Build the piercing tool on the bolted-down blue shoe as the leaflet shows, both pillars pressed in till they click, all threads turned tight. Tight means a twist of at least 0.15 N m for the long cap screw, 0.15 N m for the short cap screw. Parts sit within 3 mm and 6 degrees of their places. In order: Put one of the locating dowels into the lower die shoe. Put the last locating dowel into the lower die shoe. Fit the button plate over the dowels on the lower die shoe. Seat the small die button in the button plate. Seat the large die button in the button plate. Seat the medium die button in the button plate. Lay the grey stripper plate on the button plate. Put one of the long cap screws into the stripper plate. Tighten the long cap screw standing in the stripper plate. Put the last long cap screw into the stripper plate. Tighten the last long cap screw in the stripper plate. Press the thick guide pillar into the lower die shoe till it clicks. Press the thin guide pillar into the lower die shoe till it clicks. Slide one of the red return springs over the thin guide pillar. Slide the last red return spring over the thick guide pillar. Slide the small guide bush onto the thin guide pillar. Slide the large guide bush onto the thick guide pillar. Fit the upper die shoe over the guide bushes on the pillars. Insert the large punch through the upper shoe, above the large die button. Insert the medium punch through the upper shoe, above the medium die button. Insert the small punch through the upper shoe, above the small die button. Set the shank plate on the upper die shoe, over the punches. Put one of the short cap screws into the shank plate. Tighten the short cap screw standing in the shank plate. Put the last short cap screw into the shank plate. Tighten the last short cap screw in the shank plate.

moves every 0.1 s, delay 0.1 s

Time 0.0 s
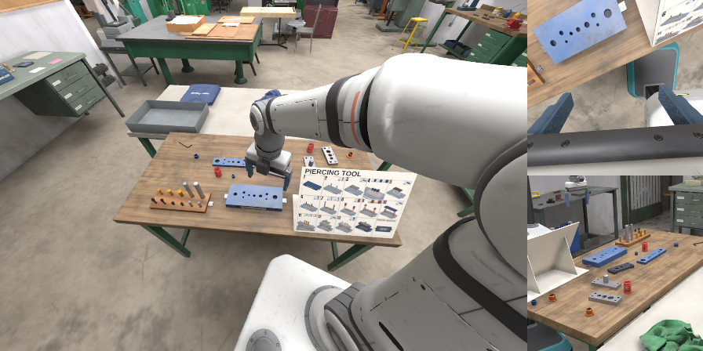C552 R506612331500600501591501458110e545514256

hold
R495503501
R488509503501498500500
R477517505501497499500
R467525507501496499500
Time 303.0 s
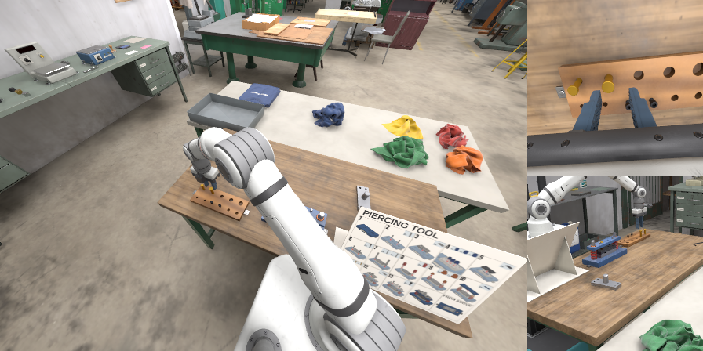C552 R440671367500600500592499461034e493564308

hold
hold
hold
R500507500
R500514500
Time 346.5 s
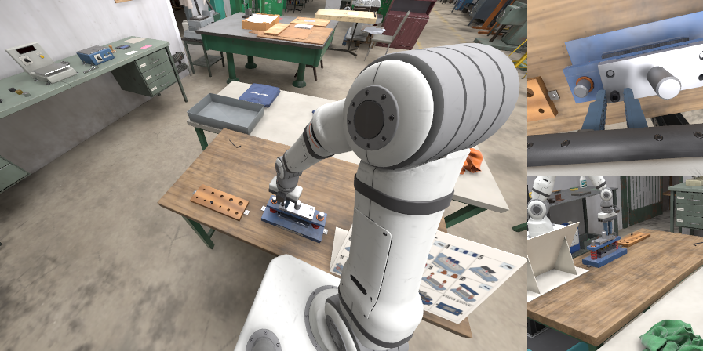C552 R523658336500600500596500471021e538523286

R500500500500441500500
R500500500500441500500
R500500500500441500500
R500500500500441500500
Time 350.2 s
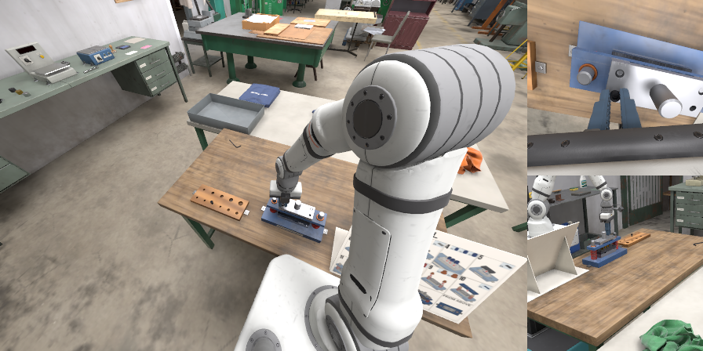C552 R523659336500600500595500470012e538524286

R501500501501560499500
R501499501500560500500
R501499501500559500500
R501499501500560499500
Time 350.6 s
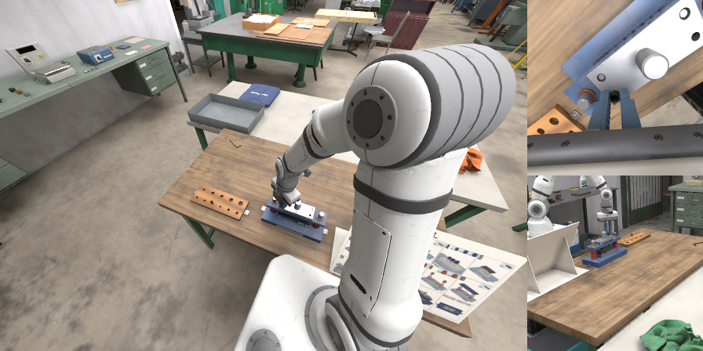C552 R523659336499600500537500407012e538524286

R501500500501560499500
R501499500501560499500
R501499500500560499500
R501500500500560499500
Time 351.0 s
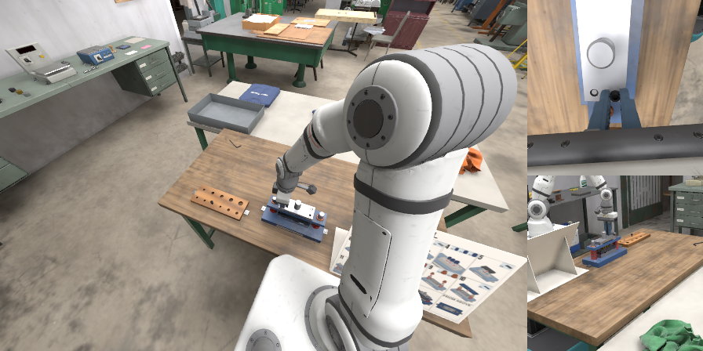C552 R522659336500600500452500412012e538524286

R501500500500551499500
R501499500500528500500
hold
hold
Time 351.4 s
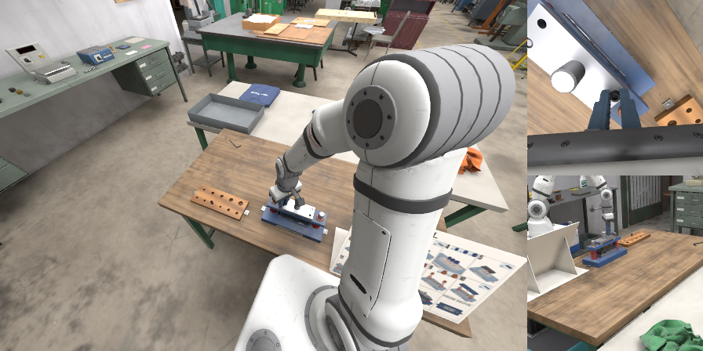C552 R523659336500600500412500453012e538524286

R501499500500500499510
R501499500500500500509
R501499500500499500500
hold
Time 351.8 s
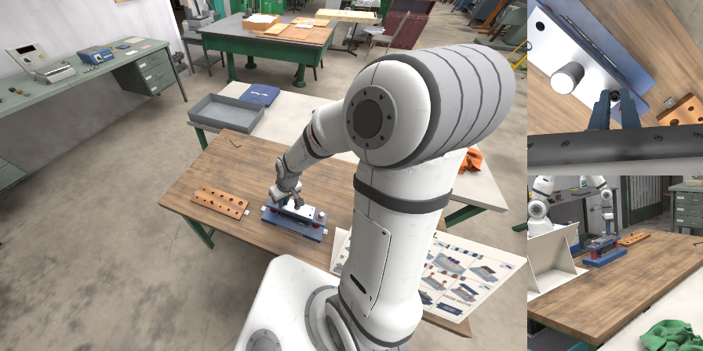C552 R523659336499600500411500454012e538524286

hold
hold
R499500500500498500500
R499500500500481500500
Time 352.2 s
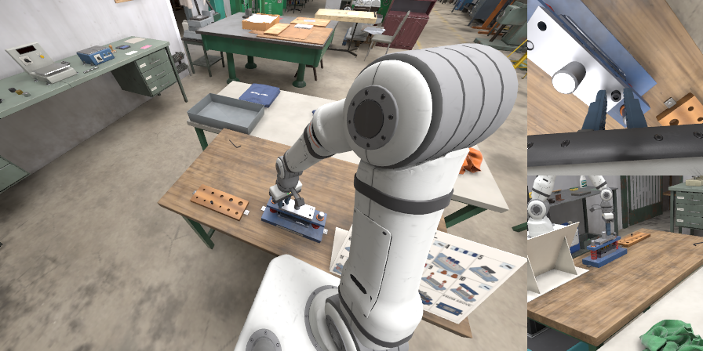C552 R523659336500600500412500453021e538524286

R500500500500460500500
R500500499500447500500
R500500499500444500500
R500500500500444501500
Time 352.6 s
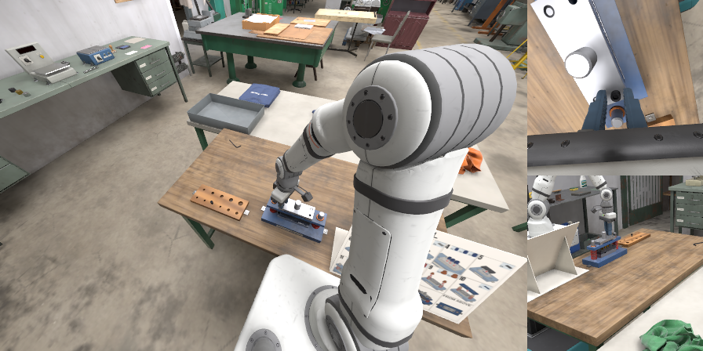C552 R523659336500600500453500412021e538523286

R500500500499444501500
R500500500499444500500
R500500500500443500500
R500500500500443501500
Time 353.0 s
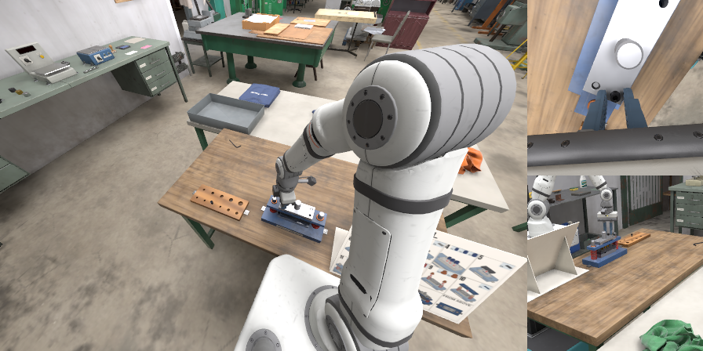C552 R523659336500600500534500406021e538524286

R500500500500444501500
R500500500500444500500
R500499500500444500500
R500499500500444500500
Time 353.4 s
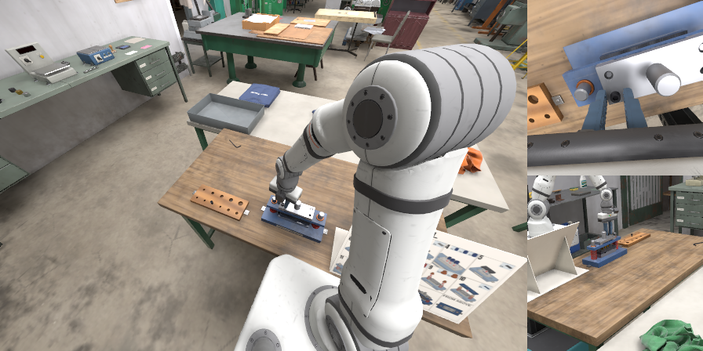C552 R523659336500600500592500462021e538524286

R501500500500444500500
R500500500499443500500
R500500500499443500500
R500500500500444501500
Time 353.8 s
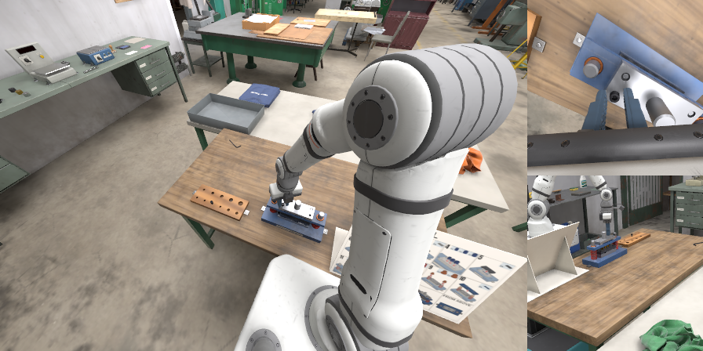C552 R523659336500600500590500543021e538524286

R500500499500444501500
R500500500500444500500
R500500500500444500500
R500500500500444500500
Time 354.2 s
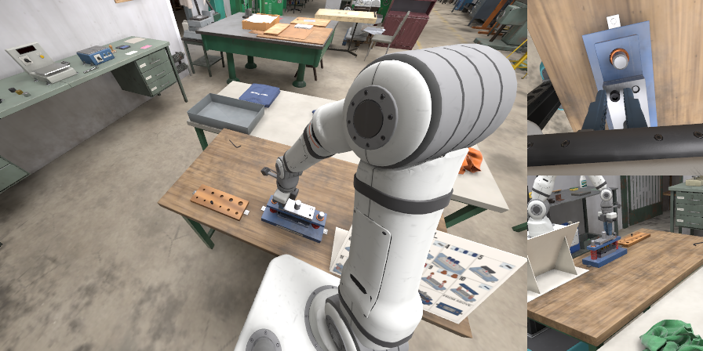C552 R523659336500600500529500596021e538524286

R500499500500444501500
R500499500500443501500
R500500500500443500500
R500500500500444500500
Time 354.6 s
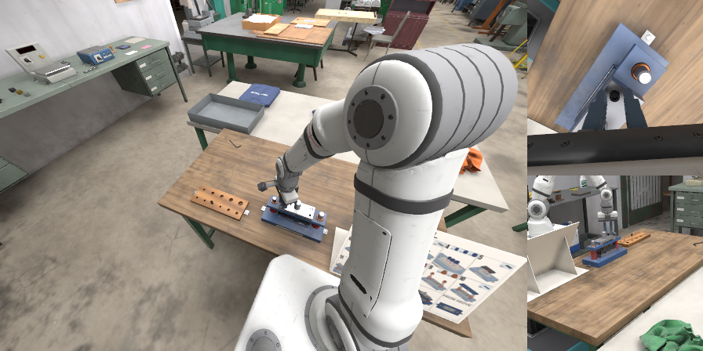C552 R523659336500600500449500586021e538524286

R500500500500444500500
R500500500500444500500
R500500500500445500479
R500500500500462501500
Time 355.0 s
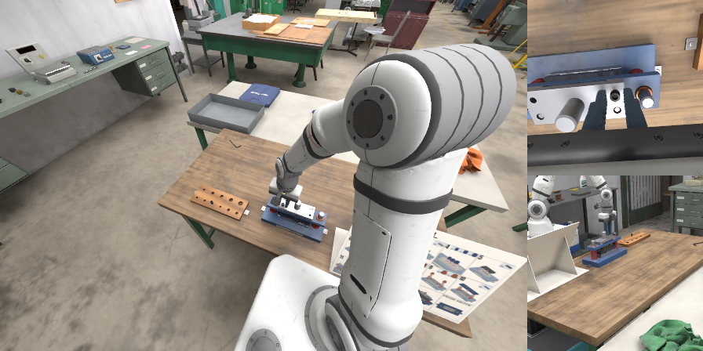C552 R523659336500600500402500520021e538524286

R500500500500484501500
hold
hold
hold
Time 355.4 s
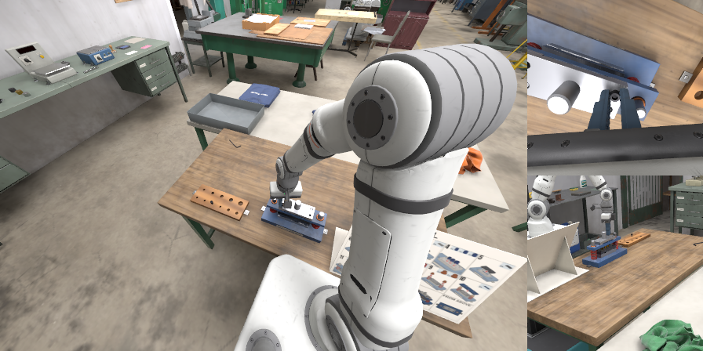C552 R523659336500600500400500496011e538524286

R500499500500502500500
R500499500500520499500
R500499500500544499500
R500499500500557500500
R500499500500559500500
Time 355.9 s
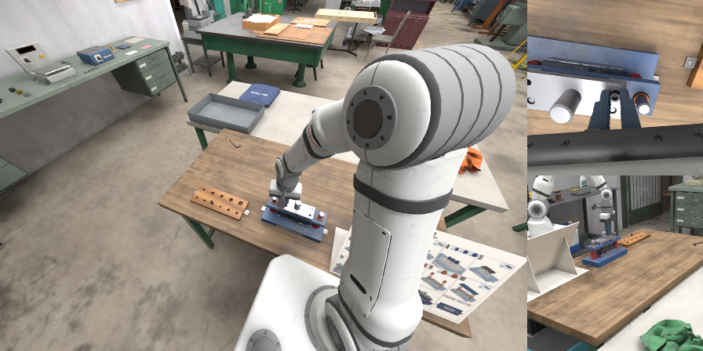C552 R523659336500600500407500538011e538524286

R500499500500559499500
R500499500500560499500
R500499500500560500500
R500499500500560500500
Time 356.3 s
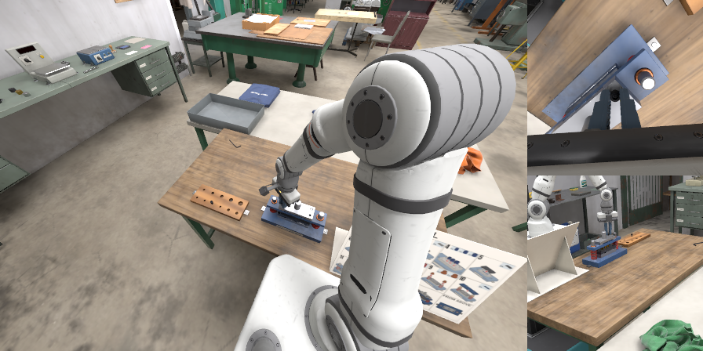C552 R523659336500600500470500595011e538524286

R500499500500560499500
R500499500500560499500
R500499500500560500500
R500500501500560500500
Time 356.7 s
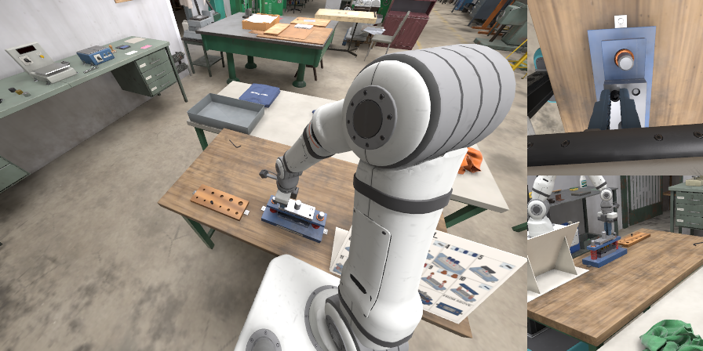C552 R523659336500600500555500584011e538524286

R500500501500560499500
R500500501501560499500
R500500501501560499500
R500500501501560499500
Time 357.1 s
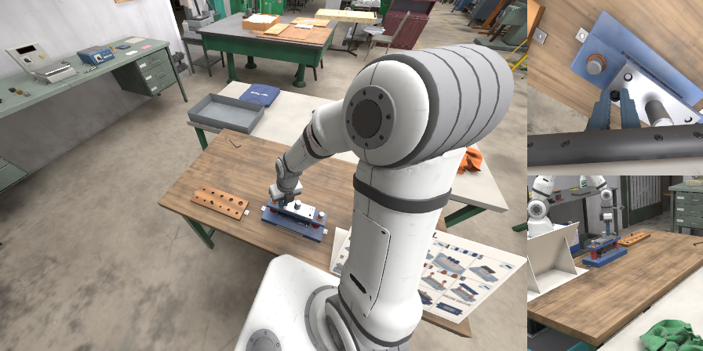C552 R523659336500600500599500510011e538524286

R500500501500560500500
R500500501500560500500
R501500501500560499500
R501500501500560499500
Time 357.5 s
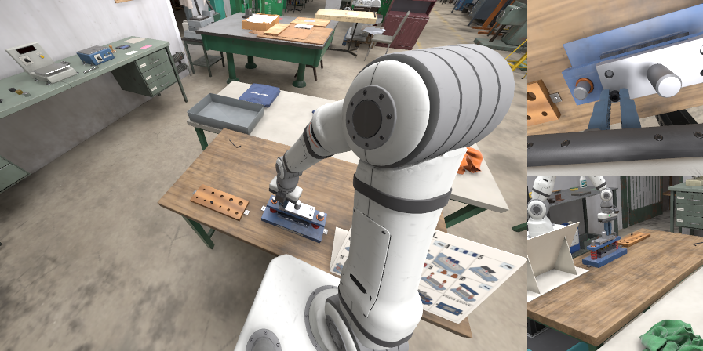C552 R522659336500600500571500429011e538524286

R501500501500560499500
R501499501501560499500
R501499500500560499500
R501499500500560499500
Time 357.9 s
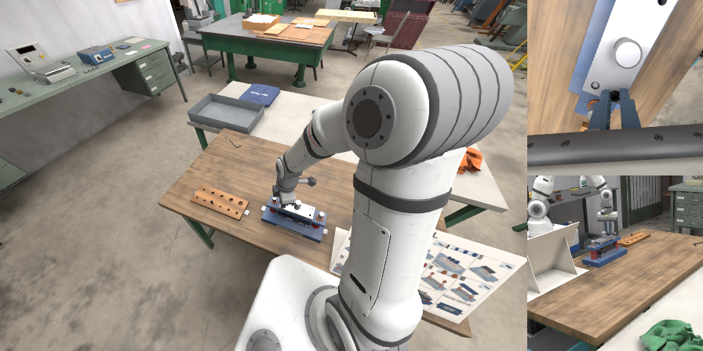C552 R522659336500600500490500401011e538524286

R501499500500560499500
R501499500500558499500
R501499500500540499500
R501499500500517499500
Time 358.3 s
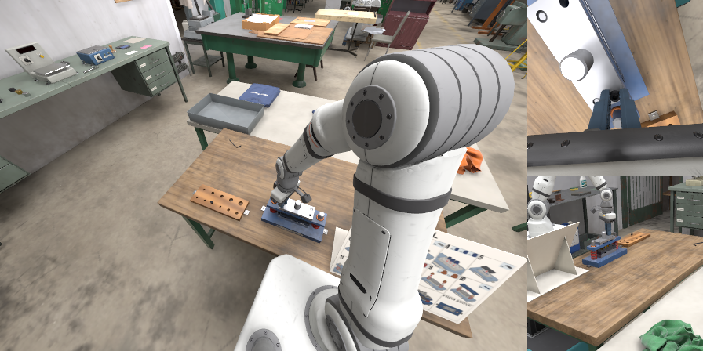C552 R523659336499600500419500442011e538524286

hold
hold
R501499500500499500510
hold
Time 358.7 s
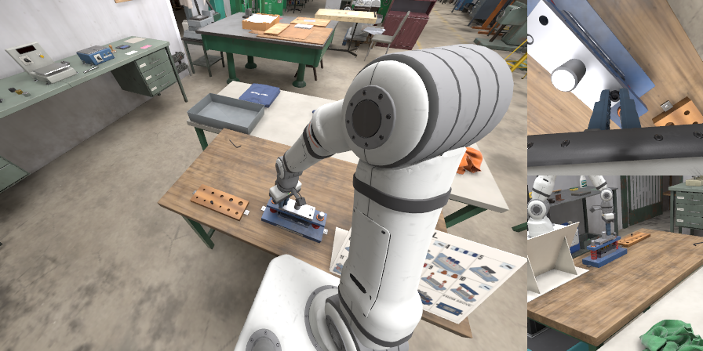C552 R523659336500600500415500448011e538524286

hold
hold
hold
hold
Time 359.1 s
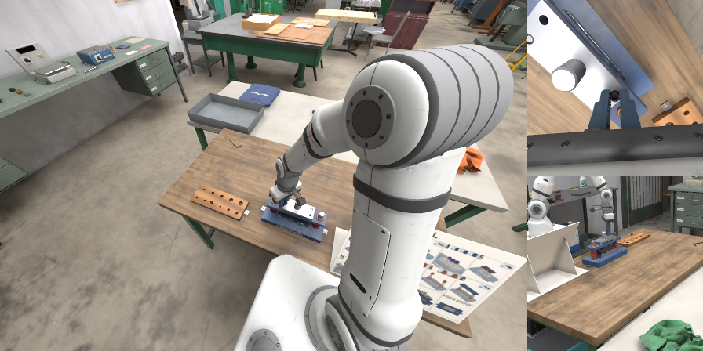C552 R523659336500600500415500447019e538524286

R500500499500498499500
R500500499500481500500
R500500500500460500500
R500500500500448501500
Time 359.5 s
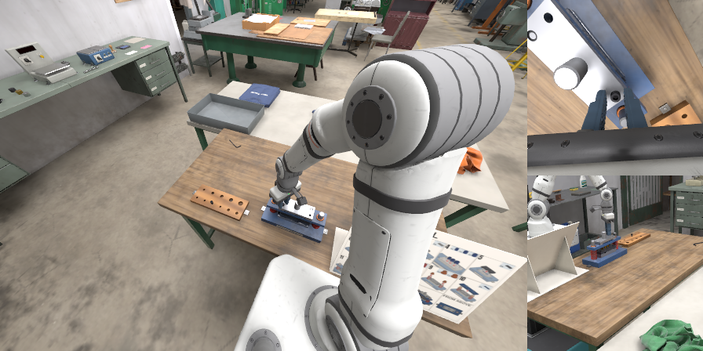C552 R523659336500600500427500432021e538524286

R499500500500445501500
R500500500500444500500
R500500500500444500500
R500500500500444500500
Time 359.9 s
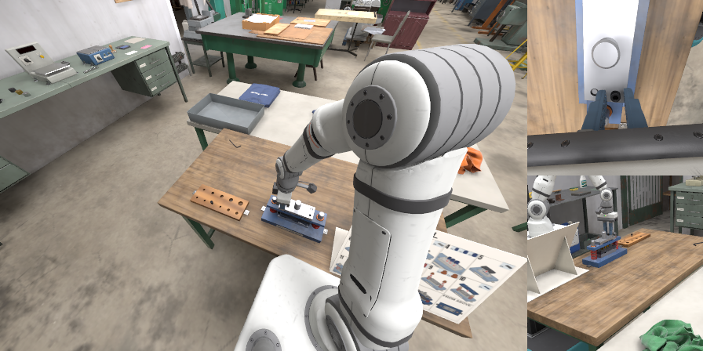C552 R523659336500600500499500400021e538524286

R500500500500444501500
R500500500499445501500
R500500500499445500500
R500500500500444500500
